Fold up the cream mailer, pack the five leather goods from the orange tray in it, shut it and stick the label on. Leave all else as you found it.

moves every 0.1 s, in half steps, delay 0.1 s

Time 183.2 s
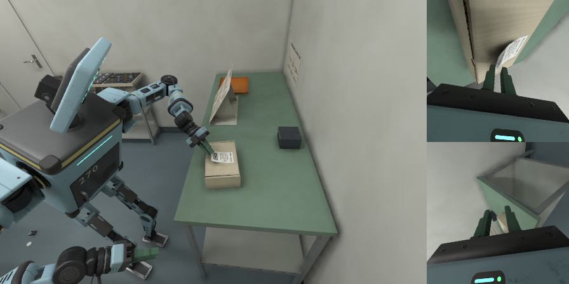C540 R444663314582549530448585505030e331630260 L486671432556568454577437501013e427619528

L488490499512496534500e527482484
L499496498510496534500
L511500497510496532500
L520506495510496532500
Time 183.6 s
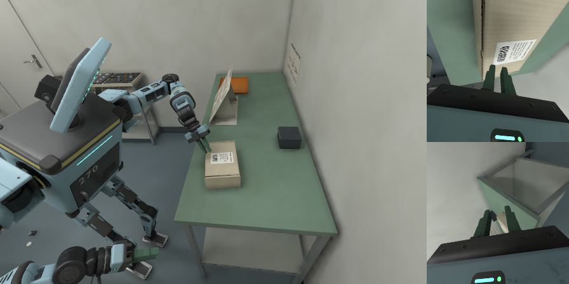C540 R444663314582549530448585506030e331630260 L482668432541582461589455499013e432616524

L526506494510496532500
L528506495510496534500
L528506495510496532500
L526508494511496530500
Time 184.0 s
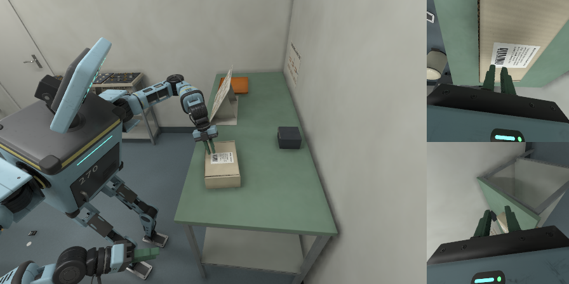C540 R444663314582549530448585505030e331630260 L488669431518594469598481499013e441615516

L520506495509496523500
L511504497504498516500
L504502499502498507500
L502500499
